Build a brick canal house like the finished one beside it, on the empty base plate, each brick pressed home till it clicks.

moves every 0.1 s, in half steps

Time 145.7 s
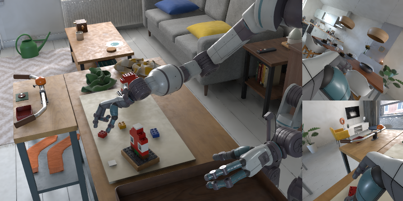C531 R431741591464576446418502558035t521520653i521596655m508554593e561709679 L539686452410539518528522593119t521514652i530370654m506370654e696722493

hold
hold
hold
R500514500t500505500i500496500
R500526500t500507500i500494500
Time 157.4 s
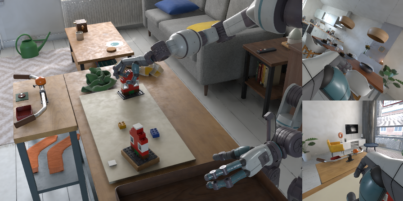C531 R452716651455579458416480551028t524524635i525590635m509555593e591682731 L539686452410539518528522593119t521514652i530370654m506370654e696722493

R495510443512460506500t501500499i500500499m499500500e461448516
R493508441511460507500t500499500i500499500e454444514
R495510440512460506500t500501500i500497500m500500499
R493510441512460506500t500501499i500501501m500500501
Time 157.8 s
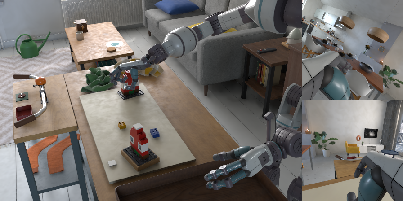C531 R452719639464582454407473525027t524525635i525589634m508555592e582671733 L539687452410539518528522593119t521514652i530370654m506370654e696722493

R492504439512460506500t500504498i500499500m501500500
R495508440512460506500t500500499i499503501m500500502
R494508438512460506500
R494508438512460506500i500502500
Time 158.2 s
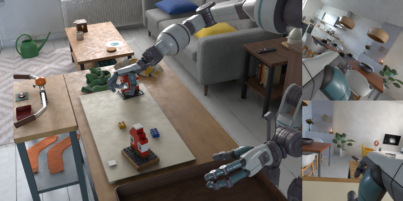C531 R451720628473584453405469500025t524527633i525590635m509555593e569658733 L539686452410539518528522593119t521514652i530370654m506370654e696722493

R494506438512460506500
R494506448511466504500
R494504458508474504500e438434471
R497504464507478502500
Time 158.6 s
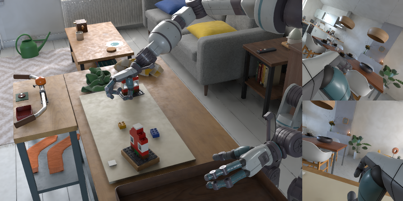C531 R450722616482587455410467472026t524526633i525591635m508555593e555643728 L539686452410539518528522593119t521514652i530370654m506370654e696722493

R499504470507480502500
R498504476504484502500
R498502481504488502500
R499502483503490500500
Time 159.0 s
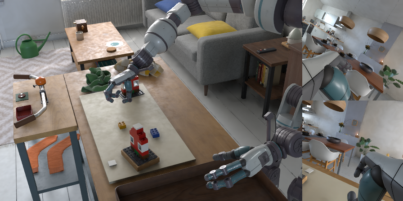C531 R450723611485589457415466460026t524526633i525591635m508555593e548637724 L539686452410539518528522593119t521514652i530370654m506370654e696722493

R499500483503490500500
R501502482503490500500
R499502483504490502500
R500504484504490502500
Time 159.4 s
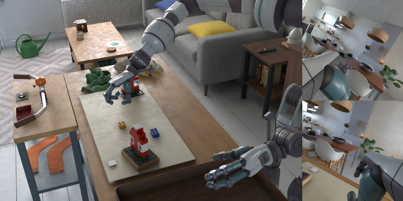C531 R450723607488590458418467454026t524526633i525591635m508555593e544635721 L539686452410539518528522593119t521514652i530370654m506370654e696722493

R499502483504488502500
R499500483503490500500
R499502483503490500500e486498486
R499504483504490502500e491504489
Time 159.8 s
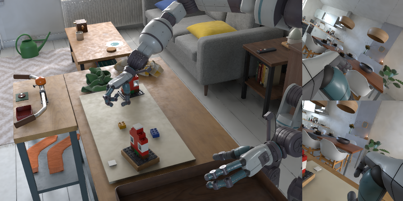C531 R449724604490591459422467447026t524526633i525591635m508555593e541634718 L539686452410539518528522593119t521514652i530370654m506370654e696722493

R500504484504490502500
R499500483504490502500
R500502484504490502500
R499504480504486502500
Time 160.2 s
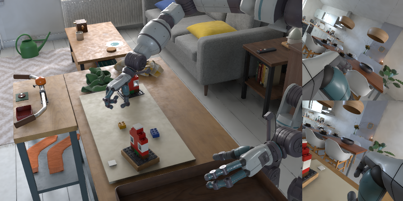C531 R449724601491592461426468441026t524526633i525591635m508555593e540635716 L539686452410539518528522593119t521514652i530370654m506370654e696722494

R496504470507480502500
R497506458507476502500
R498508453510472502500
R500510446511466504500
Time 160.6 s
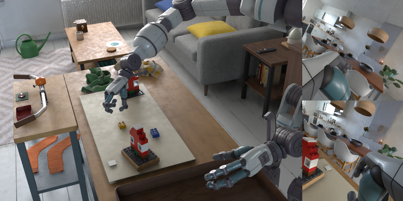C531 R449726594496593465437470429027t524526633i525591635m508555593e537642711 L539686452410539518528522593119t521514652i530370654m506370654e696722493

R498508437512462506500
R497510436513462507500
R497510436513462507500
R497508436513462507500
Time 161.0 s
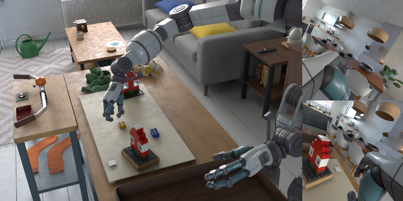C531 R448728582500596473459475412027t524526633i525591635m508555593e532654699 L539686452410539518528522593119t521514652i530370654m506370654e696722494

R498508434514462504500
R498510434514462504500
R498510434514462504500
R498510434513462507500
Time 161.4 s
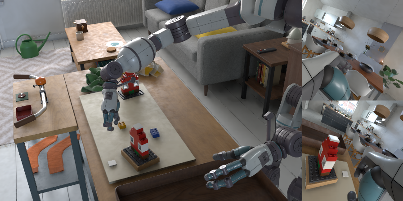C531 R448730569503598482485483403027t524526633i525591635m508555593e526662682 L539686452410539518528522593119t521514652i530370654m506370654e696722494

R498508434513462507500
R500510436515462506500
R498510434515462506500
R499510432515462506500
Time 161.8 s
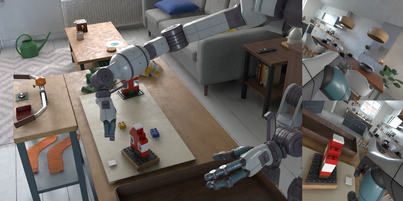C531 R447732556502600492513492401027t524526633i525591635m508555593e520665661 L539686452410539518528522593119t521514652i530370654m506370654e696722494

R499518429512466506500
R498530422511472504500
R497546430508482504500e495502389
R499556452504490502500e501508419
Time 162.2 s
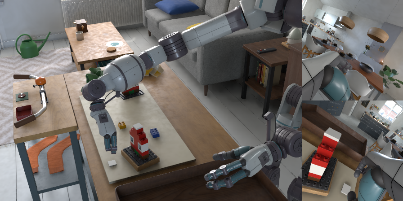C531 R447736544500600499532499405027t524526633i525591635m508555593e517665637 L539686452410539518528522593119t521514652i530370654m506370654e696722494

R499556480
R501546494
R499526498
R500512500
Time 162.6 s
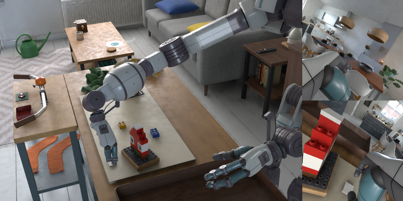C531 R446747539500600500534500406027t524526633i525591635m508555593e518668630 L539686452410539518528522593119t521514652i530370654m506370654e696722493

hold
hold
hold
R500512500500502500500
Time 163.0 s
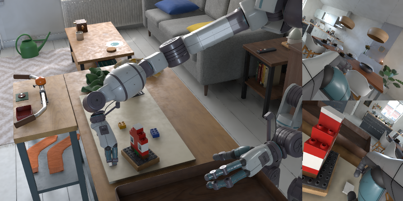C531 R446747539500600500534500406027t524526633i525591635m508555593e518668630 L539686452410539518528522593119t521514652i530370654m506370654e696722493

R500522500
R502530499
R502528499
R502524499
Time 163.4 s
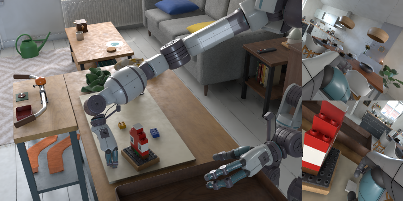C531 R446752539500600500533500406027t524526633i525591635m508555593e519670627 L539686452410539518528522593119t521514652i530370654m506370654e696722493

R501518502
R500510500
R500506500
R500504500
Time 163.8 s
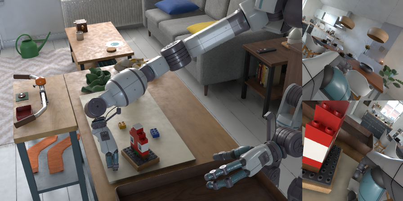C531 R446754539500600500533500406026t524526633i525591635m508555593e520671626 L539686452410539518528522593119t521514652i530370654m506370654e696722493

hold
hold
Rt500504500i500497501
Rt500505500i500496501
Ri500496501
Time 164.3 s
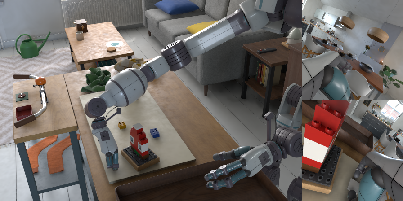C531 R447754539500600499533500406022t524529633i525588635m508555593e520671626 L539686452410539518528522593119t521514652i530370654m506370654e696722493

Rt500503500i500495500
Ri500495500
Rt500502500i500495500
Rt500502500i500495501
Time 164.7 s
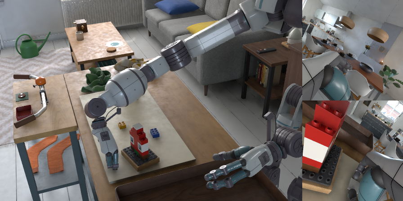C531 R447755539500600500533500406016t524532633i526583635m508555593e520671626 L539686452410539518528522593119t521514652i530370654m506370654e696722493

Rt500503500i500496501
Rt500503500i500495501
R498502501t500499500i500499500
Rt500500499i500498499m500500498
Rt500502498i500497498m500499496
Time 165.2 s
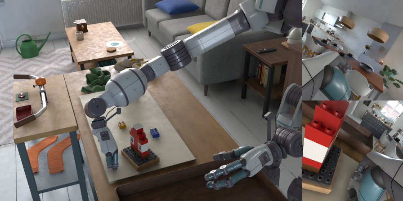C531 R446754539500600500533500406014t524533634i526580635m508555593e520671626 L539686452410539518528522593119t521514652i530370654m506370654e696722493

Rt501504499i501496499
Rm500500496
Rm500500496
Rt500503499m500500496
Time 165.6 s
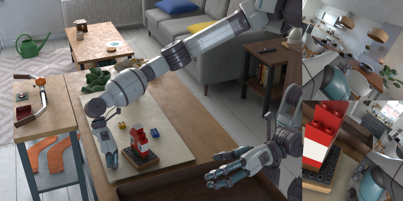C531 R446754539500600500533500406013t524534633i526580635m508554588e520671626 L539686452410539518528522593119t521514652i530370654m506370654e696722493

Rm500500496
hold
Rm500500496
hold
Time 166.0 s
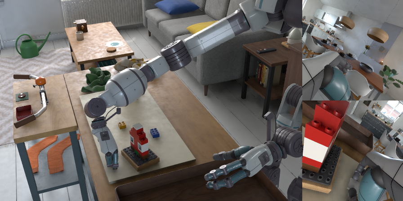C531 R446754539500600500533500406013t524534633i526580635m508554583e520671626 L539686452410539518528522593119t521514652i530370654m506370654e696722493

hold
R500500500m500501499
R500494500
R500488500
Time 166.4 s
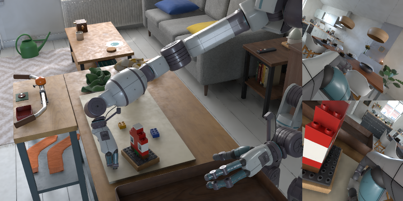C531 R446754539500600500533500406013t524534633i526580636m508555581e520671626 L539686452410539518528522593119t521514652i530370654m506370654e696722493

R501484502
R501486504
R501488514
R502480537
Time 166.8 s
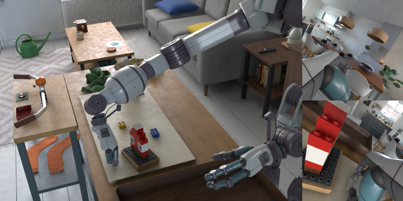C531 R447751541500600500533500406013t524534634i526580636m508555581e519670629 L539686452410539518528522593119t521514652i530370654m506370654e696722493

R503468564500504500500
R503464593500512500500
R506468609499522498500
R508474615499530498500e513480649
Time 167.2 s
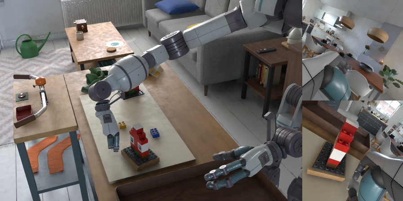C531 R448744559499600500523500403013t524534634i526580636m508555581e520669652 L539686452410539518528522593119t521514652i530370654m506370654e696722493

R506472613499534498500
R507472610499536498500
R507474610499538498500
R508474612500538500500
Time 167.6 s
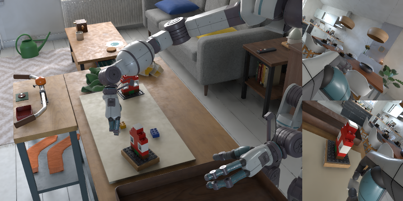C531 R450740579500600500501500400013t524534634i526580636m508555581e525662680 L539686452410539518528522593119t521514652i530370654m506370654e696722493

R506472613500536500500
R506472613500536500500
R507474610499536498500e535422598
R507474610499538498500
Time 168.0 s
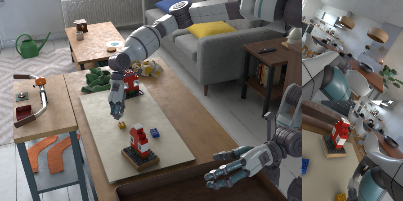C531 R452733604500600500472500404013t524534634i526580636m508555581e532649703 L539686452410539518528522593119t521514652i530370654m506370654e696722493

R507474610500538500500
R508474612500536500500
R508474612500536500500
R505474611500536500500
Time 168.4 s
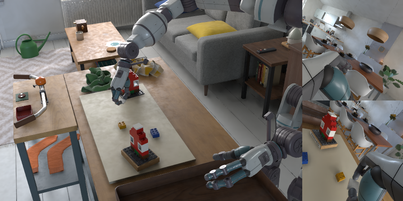C531 R454728626499600500448500415013t524534634i526580636m508555581e541630718 L539686452410539518528522593119t521514652i530370654m506370654e696722493

R507474610500536500500
R507474610500536500500
R507472610502536499500
R507472610502536499500
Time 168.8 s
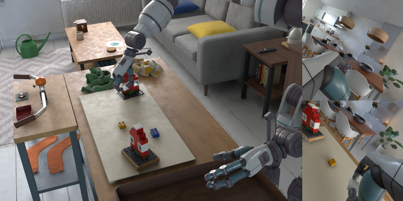C531 R456723649500600501428500431013t524534634i526580636m508555581e549611726 L539686452410539518528522593119t521514652i530370654m506370654e696722493

R510474611500538500500
R508474612500538500500e539418517
R508474609500534500500
R507474605502526499500
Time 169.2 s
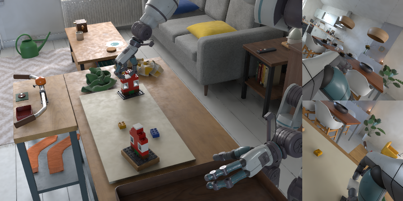C531 R458717671500600500413500451013t524534634i526580636m508555581e556595729 L539686452410539518528522593119t521514652i530370654m506370654e696722493

R507476597502516499500
R505484583
R504494569500502500500
R502506544
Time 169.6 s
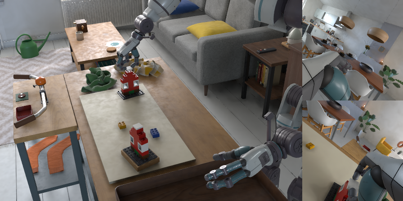C531 R459715687500600500410500455013t524534634i526580636m508555581e563589733 L539686452410539518528522593119t521514652i530370654m506370654e696722493

R502514524
R501512507
R498504504
hold
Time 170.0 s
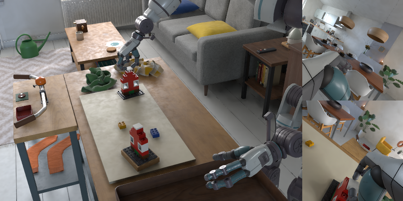C531 R459716689500600500411500455013t524534634i526580636m508555581e564591734 L539686452410539518528522593119t521514652i530370654m506370654e696722493

hold
hold
R498504501496504498500
R497506500490506498500
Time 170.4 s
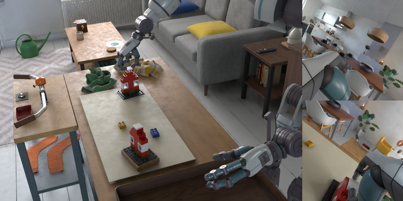C531 R459717689501600499410500457013t524534634i526580636m508555581e564592734 L539686452410539518528522593119t521514652i530370654m506370654e696722493

R497506500489506496500
R497504500
R500504500496502498500
R500506500
